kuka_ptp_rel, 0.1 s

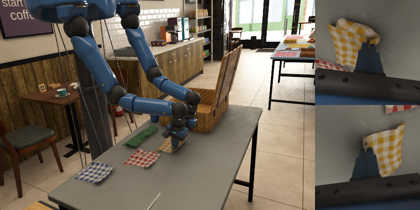R joints -9 21 65 12 -99 -79, 502 -103 837, -24 18 -96, -97 0 24, 3. L joints -22 28 54 15 -92 -68, 502 -18 837, -24 -18 -95, 97 -1 -24, 3. Torso joints 767. Base. Camera 996 -1052 1451, -49 80 -34, 87 49 -7

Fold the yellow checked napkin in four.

R: PTP_REL {A1 -0.07, A2 1.16, A3 -2.57, A4 -0.24, A5 0.93, A6 -0.12}
R: GRIP(0.2)
L: PTP_REL {A1 0.19, A2 1.08, A3 -2.51, A4 -0.02, A5 1.34, A6 -0.55}
L: GRIP(5.3)
